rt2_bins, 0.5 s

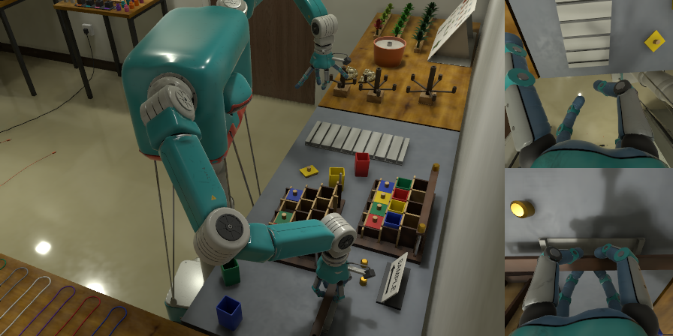R 427 -359 42, -1 -2 -100, -84 -55 2, 26, tips 0 -20 122, 20 0 122, 0 20 121, -20 0 121. L 325 385 229, -1 0 -100, 48 -88 0, 23, tips 0 18 123, 96 0 108, 0 -18 123, -92 0 112. Base. Camera 434 -1110 1045, -19 76 -62, 98 21 -5

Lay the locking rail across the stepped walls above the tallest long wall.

0 122 190 193 131 139 131 232 128 128 128 128 128 128 128 128 128 128 128 128 128 128 128 128 128 128 209 128 128 128 128 128 128 128 128 128 128 128 128 128 128 128
